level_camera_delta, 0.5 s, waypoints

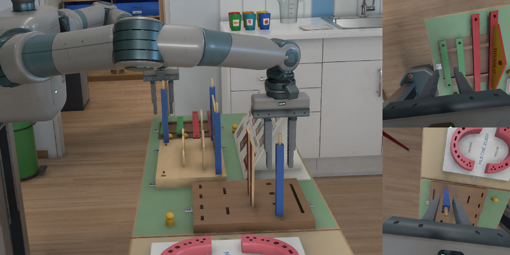R 191 520 1297, 0 100 0, -100 0 -1, 39. L -128 605 2067, 0 100 0, 100 0 1, 46. Base. Camera 660, -1 31 95, 100 4 0

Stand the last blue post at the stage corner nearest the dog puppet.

R500493500500500500461 L500500500 B500500500
